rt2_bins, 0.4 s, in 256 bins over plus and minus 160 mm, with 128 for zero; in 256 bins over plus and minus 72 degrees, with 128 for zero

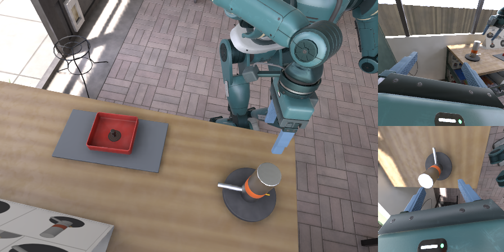R 460 -371 1042, 22 -8 -97, -89 38 -24, 80. L 423 183 1065, 72 -69 -7, -69 -69 -22, 110. Base. Camera 636 -658 1504, -46 21 -86, 32 95 6

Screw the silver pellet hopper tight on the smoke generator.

0 108 135 132 123 122 138 68 128 128 128 128 128 128 0 128 128 128
